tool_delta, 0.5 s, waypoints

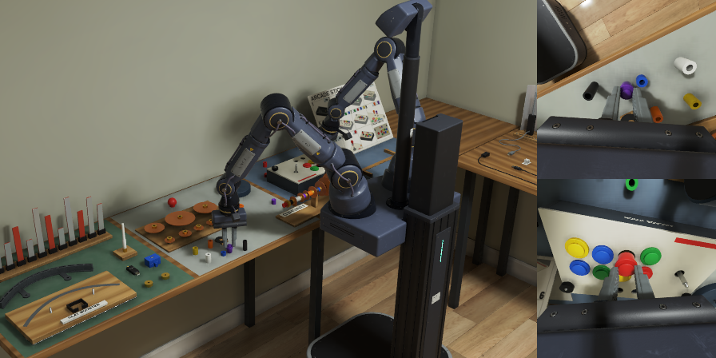R 215 1267 2827, -23 96 15, -53 0 -85, 23. L -126 1335 2251, -1 100 0, -98 -1 -21, 18. Base. Camera 1372, 0 44 90, 100 0 0

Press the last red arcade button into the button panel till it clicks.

R505501519500500500495 L500500501 B500500500
